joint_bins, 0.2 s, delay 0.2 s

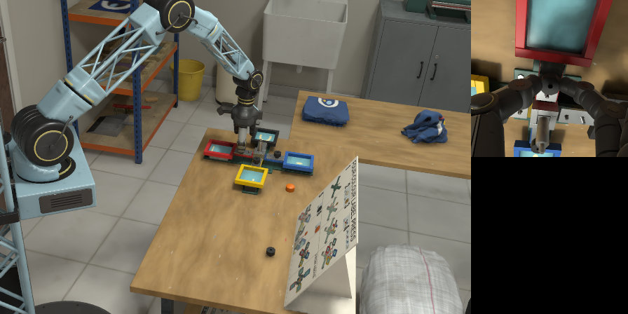R joints -13 48 6 88 -6 44 -40, 778 218 68, 0 0 -100, 48 88 0, 19, tips 0 -21 175, 30 109 170, 0 21 177, -30 108 170. Torso joints 544. Base. Camera -28 -1409 1117, 37 77 -52, 92 -40 7

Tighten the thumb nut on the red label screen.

127 128 126 128 132 127 137 6 128 128 128 128 127 129 128 127 127 128 126 129 128 128 128 128
